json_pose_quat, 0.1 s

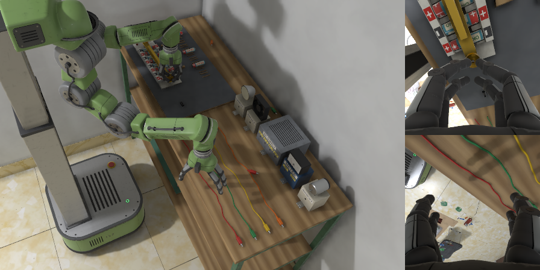R 330 -540 92, 1 -11 -99, 63 -77 9, 126, tips 18 -74 147, 18 74 147, -18 74 147, -18 -74 147. L 455 -4 74, 0 0 -100, 93 -36 0, 6, tips 18 12 147, 18 -10 146, -18 -12 146, -18 11 147. Base. Camera -49 -1109 1206, 33 52 -78, 88 -47 6
{"right": {"position": [0.330, -0.540, 0.092], "rotation": [0.054, 0.940, 0.336, -0.016], "gripper": 0.126, "thumb": [0.018, -0.074, 0.147], "index": [0.018, 0.074, 0.147], "middle": [-0.018, 0.074, 0.147], "ring": [-0.018, -0.074, 0.147]}, "left": {"position": [0.455, -0.004, 0.074], "rotation": [0.001, 0.824, 0.567, 0.000], "gripper": 0.006, "thumb": [0.018, 0.012, 0.147], "index": [0.018, -0.010, 0.146], "middle": [-0.018, -0.012, 0.146], "ring": [-0.018, 0.011, 0.147]}, "base": [0.000, 0.000, 0.000]}

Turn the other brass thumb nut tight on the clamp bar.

{"right": {"rotation": [0.054, 0.940, 0.336, -0.017]}, "left": {"position": [0.446, 0.002, 0.064], "rotation": [0.002, 0.950, 0.312, -0.004], "gripper": 0.011, "thumb": [0.018, 0.010, 0.146], "index": [0.018, -0.018, 0.150], "middle": [-0.018, -0.012, 0.147], "ring": [-0.018, 0.012, 0.147]}}
